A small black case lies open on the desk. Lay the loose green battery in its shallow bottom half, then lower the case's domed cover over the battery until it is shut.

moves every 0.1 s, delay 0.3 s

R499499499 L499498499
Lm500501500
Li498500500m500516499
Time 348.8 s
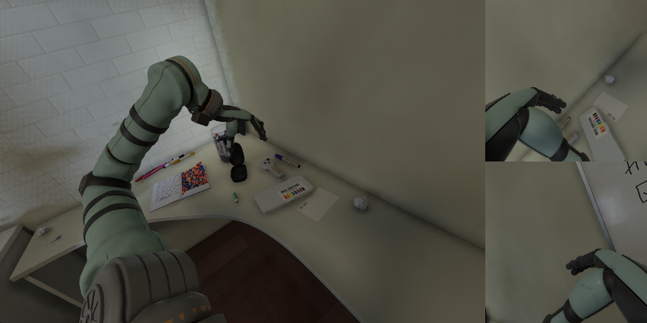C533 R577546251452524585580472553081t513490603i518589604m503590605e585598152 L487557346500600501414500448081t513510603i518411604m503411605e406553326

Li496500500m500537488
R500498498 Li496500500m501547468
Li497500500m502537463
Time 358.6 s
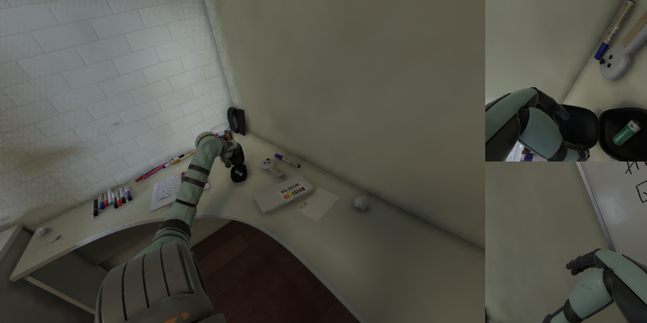C533 R577546251452524585580472553081t513490603i518589604m503590605e585598152 L461600417482589543442526423029t513490605i512432606m505464562e426601324

L499501522503496497500
L499502514502498499500
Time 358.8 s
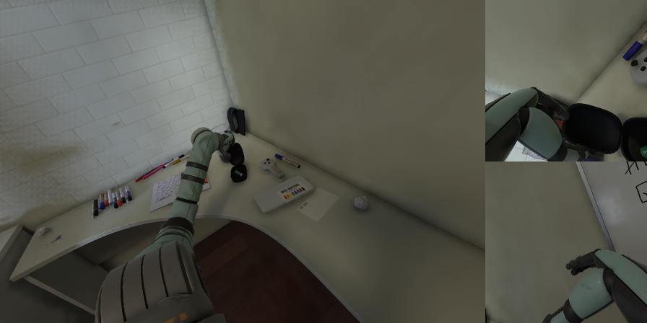C533 R577546251452524585580472553081t513490603i518589604m503590605e585598152 L460595422487588546452536420029t513490605i512432606m505464562e429601327

L499501507
hold
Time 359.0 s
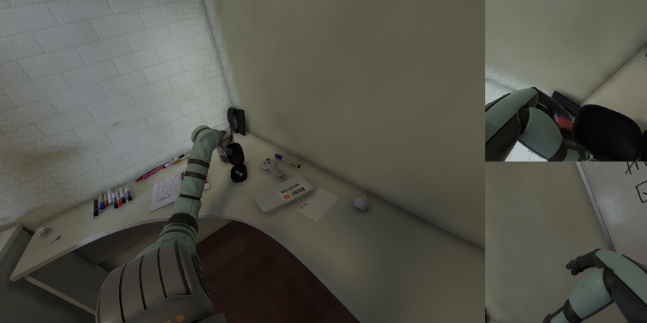C533 R577546251452524585580473553081t513490603i518589604m503590605e585598152 L460595428489587548457539418029t513490605i512432606m505464562e431600329

L500498499501500500500
hold
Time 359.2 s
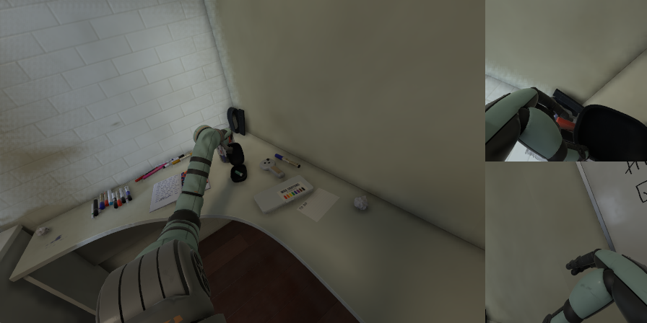C533 R577546251452524585580473553081t513490603i518589604m503590605e585598152 L459595430489587548459540418029t513490605i512432606m505464562e432599329

hold
L500502500
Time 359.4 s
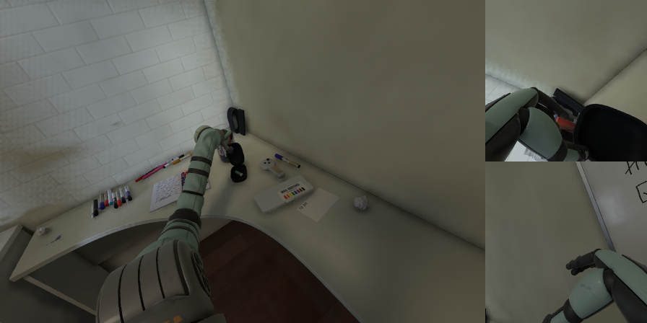C533 R577546251452524585580472553081t513490603i518589604m503590605e585598152 L459595431489587549459541419029t513490605i512432606m505464562e432599329

L500507500
L500510500
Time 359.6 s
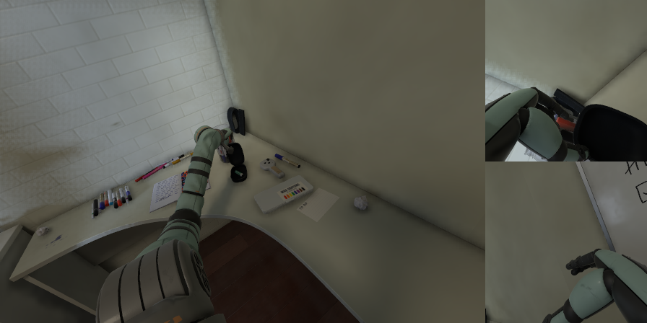C533 R577546251452524585580472553081t513490603i518589604m503590605e585598152 L459595431489586549459541419029t513490605i512432606m505464562e432599329

L500510499
L500505493
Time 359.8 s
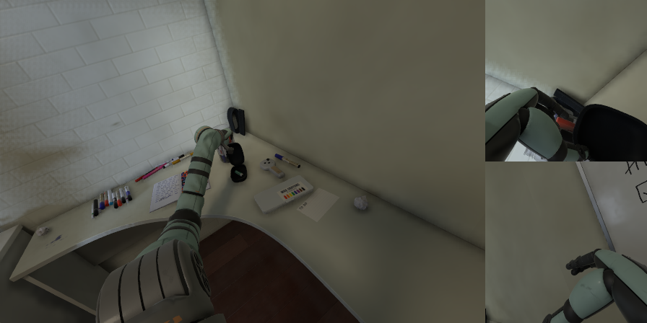C533 R577546251452524585580472553081t513490603i518589604m503590605e585598152 L460597431489586549459541419029t513490605i512432606m505464562e432600329

L500499486500500500500
L500495479499500500500
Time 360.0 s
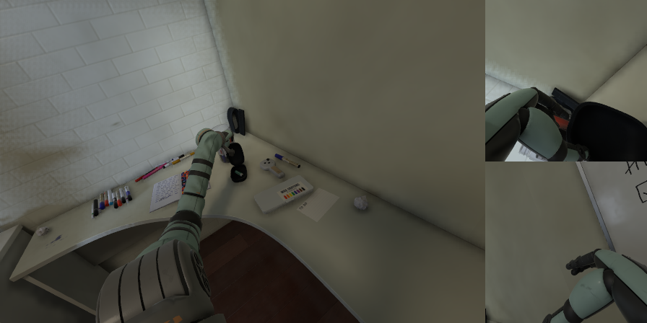C533 R577546251452524585580473553081t513490603i518589604m503590605e585598152 L460600431489586549459541419029t513490605i512432606m505464562e432601328

L501494473499500501500
L502498468499500501500
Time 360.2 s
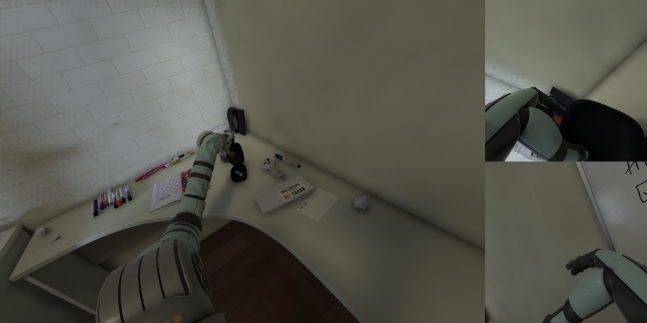C533 R577546251452524584580473553081t513490603i518589604m503590605e585598152 L460601430489586549459541419029t513490605i512432606m505464562e432602327

L501502465498500501500
L501506465
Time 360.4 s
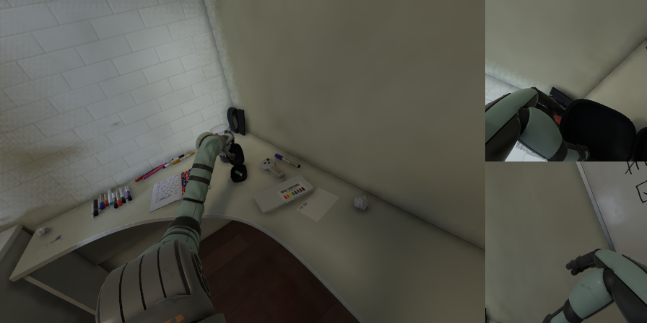C533 R577546251452524584580472553081t513490603i518589604m503590605e585598152 L460600425488587549459540418030t513490605i512431606m505464562e430605324

L501511467498500500500
L501517469498500500500
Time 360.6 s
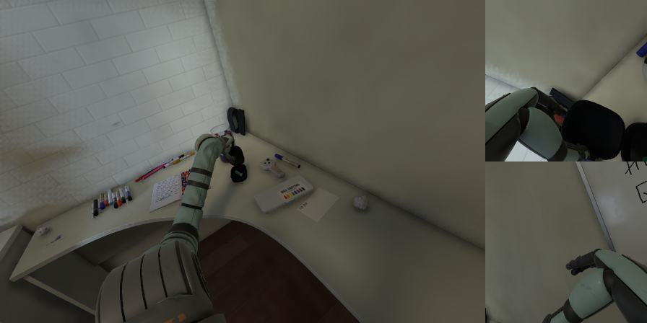C533 R577546251452524584580473553081t513490603i518589604m503590605e585598152 L460600418487587548458540418030t513490605i512431606m505464562e428608320

L501521472498501501500
L501522477498501501500e500515479
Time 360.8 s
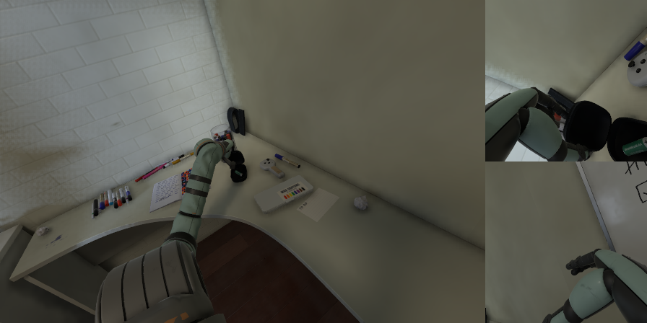C533 R577546251452524584580472553081t513490603i518589604m503590605e585598152 L461601412487587548458539418030t513490605i512431606m505464562e427610317

L501521483498500501500
L500518488
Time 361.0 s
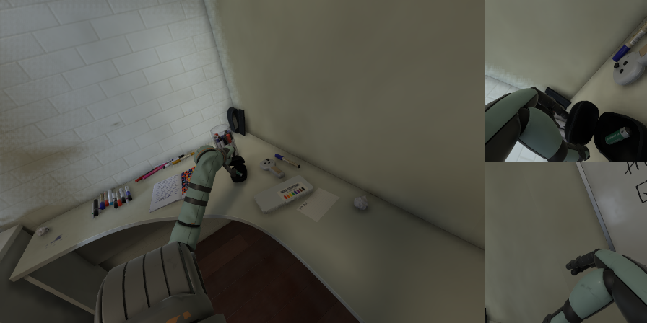C533 R577546251452524584580472553081t513490603i518589604m503590605e585598152 L461605406487588547458538417030t513490605i512431606m505464562e425614312

L500514492499500500500
L500510495
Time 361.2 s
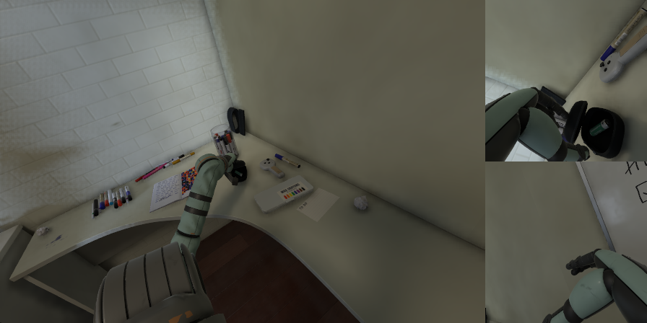C533 R577546251452524585580473553081t513490603i518589604m503590605e585598152 L461611400487588545457536417030t513490605i512431606m505464562e425618305

L499507497
L500505497
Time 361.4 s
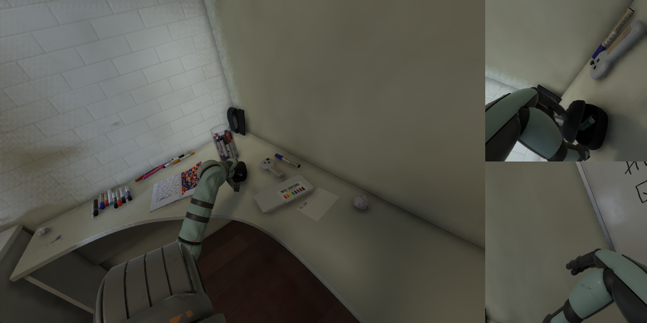C533 R577546251452524585580473553081t513490603i518589604m503590605e585597152 L461615397486588545457535417030t513490605i512431606m505464562e425620302

L500504498
L499502499
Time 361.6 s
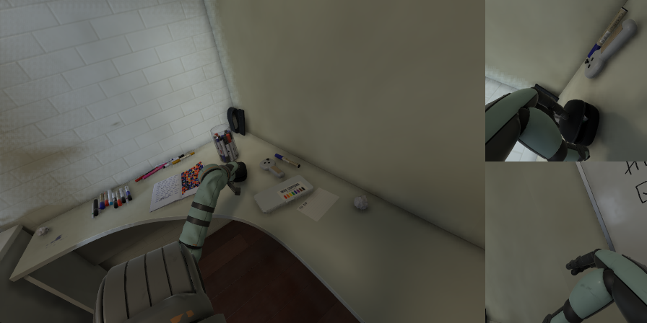C533 R577546251452524585580472553081t513490603i518589604m503590605e585597152 L461618397486588544457535417030t513490605i512431606m505464562e425620301

L499501499
hold
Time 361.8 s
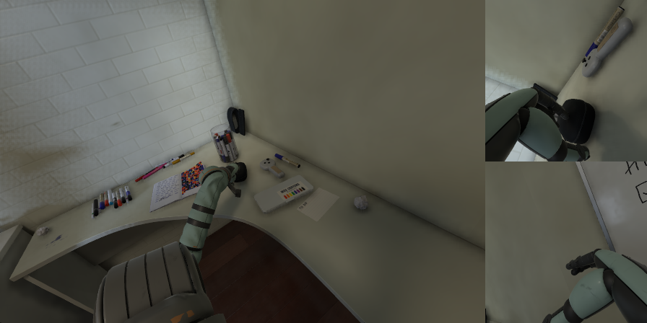C533 R577546251452524585580472553081t513490603i518589604m503590605e585597152 L461619396486589544457535417030t513490605i512431606m505464562e425620300

Li501502499
L499500500
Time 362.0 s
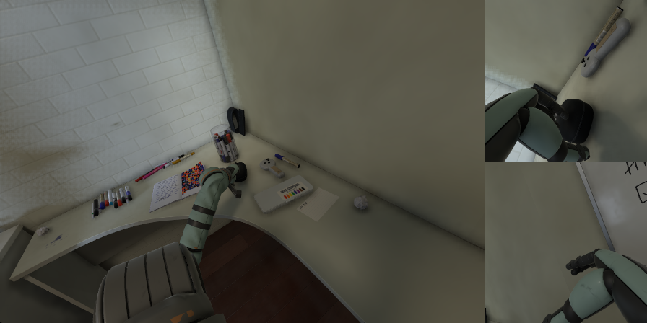C533 R577546251452524585580472553081t513490603i518589604m503590605e585598152 L461619396486588545457535417030t513490605i512431606m505464562e425621300

L499496499
L499491498t500503500i501499500
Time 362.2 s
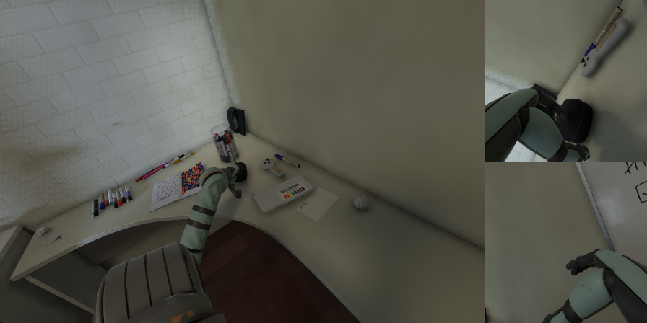C533 R577546251452524585580473553081t513490603i518589604m503590605e585598152 L461619396486588545457536417030t513490605i512430605m505464562e425621300

L499482496t500509500i500492501
L500474493t500512500i500488501
L500468487i500490500
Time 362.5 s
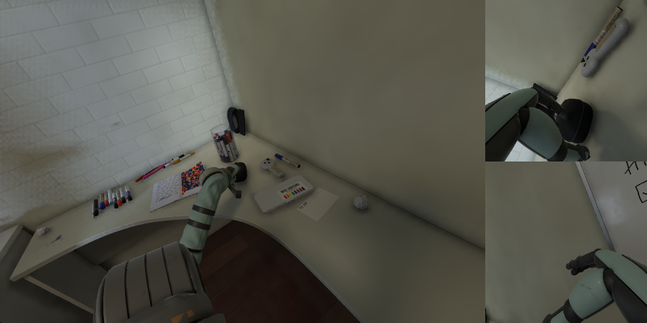C533 R577546251452524585580473553081t513490603i518589604m503590605e585597152 L461619396486589544457535417030t513490605i513432605m505464562e425620300

L499464480
L499464473
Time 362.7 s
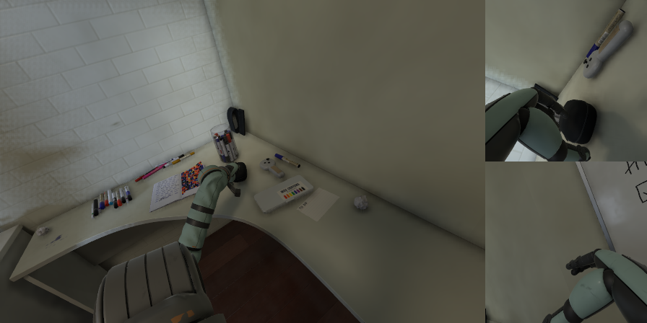C533 R577546251452524585580473553081t513490603i518589604m503590605e585597152 L461614395486589544457535417037t513495605i513427606m505464562e424619302

L499467469499500500500
L499473472
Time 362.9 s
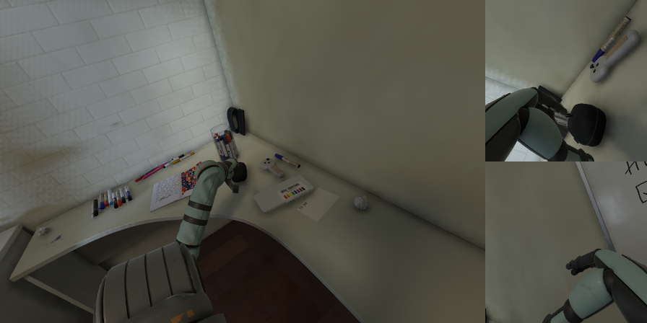C533 R577546251452524585580472553081t513490603i518589604m503590605e585597152 L461607392486589544457535417047t513501605i513420606m505464562e423618303

L499479478
L499486485e500497504
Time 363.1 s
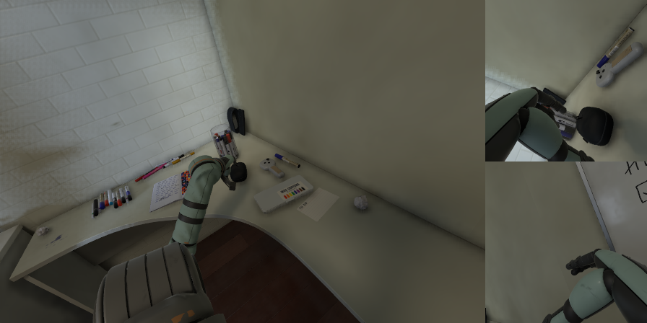C533 R577546251452524585580472553081t513490603i518589604m503590605e585597152 L461600386486588544457535417048t513502605i513419605m505464562e421617304

L499491490e501499503
L499495495e501499502
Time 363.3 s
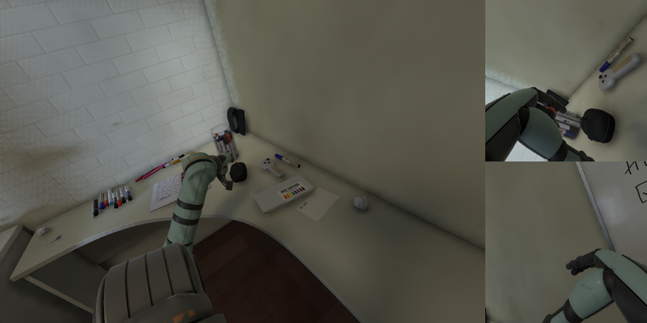C533 R577546251452524585580472553081t513490603i518589604m503590605e585598152 L461595380486589544457535417049t513502605i513419605m505464562e420615305

L499497498
hold
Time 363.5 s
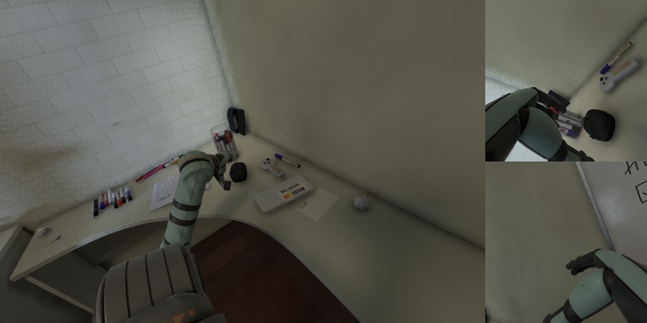C533 R577546251452524585580472553081t513490603i518589604m503590605e585598152 L461593377486589544457535416049t513502605i513419605m505464562e420615305

hold
hold
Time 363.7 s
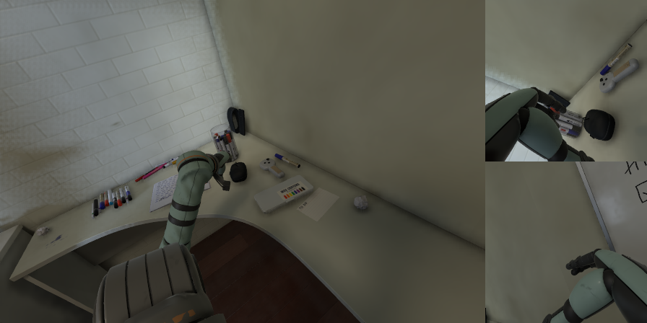C533 R577546251452524585580472553081t513490603i518589604m503590605e585597152 L461592377486589544457535416049t513502605i513419605m505464562e420615305

hold
hold
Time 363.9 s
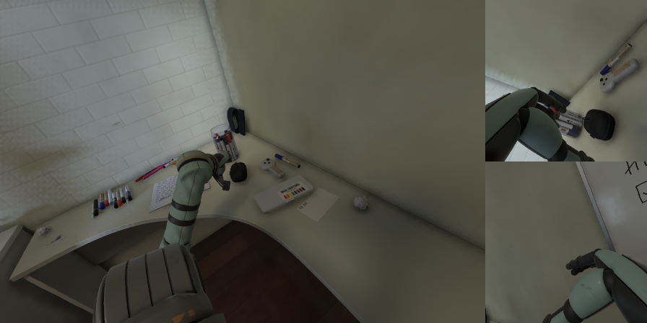C533 R577546251452524585580472553081t513490603i518589604m503590605e585598152 L461592377486589544457535416049t513502605i513419605m505464562e420615305

hold
hold
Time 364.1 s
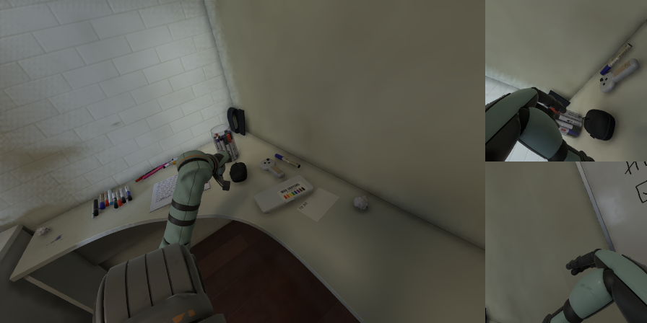C533 R577546251452524585580473553081t513490603i518589604m503590605e585598152 L461592377486589544457534416049t513502605i513419605m505464562e420615305

hold
hold
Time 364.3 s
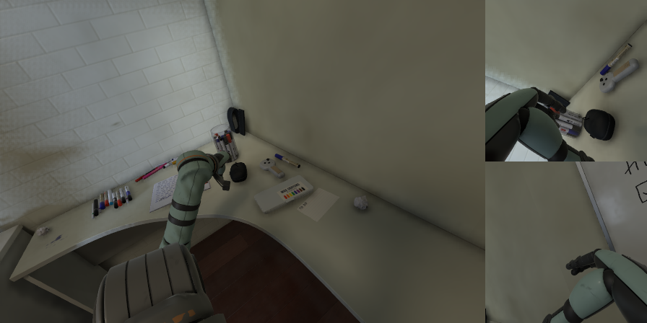C533 R577546251452524585580473553081t513490603i518589604m503590605e585598152 L461592377486589544457534416049t513502605i513419605m505464562e420615305

hold
hold
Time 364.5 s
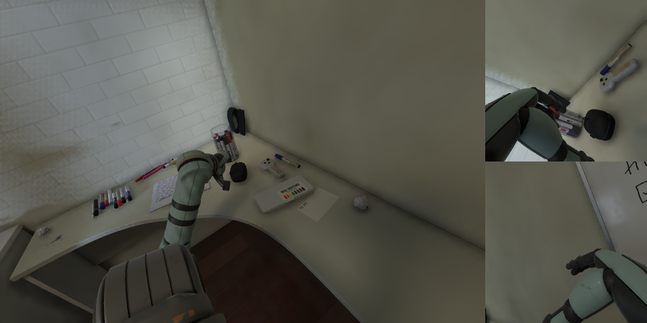C533 R577546251452524585580472553081t513490603i518589604m503590605e585598152 L461592377486589544457534416049t513502605i513419605m505464562e420615305

done
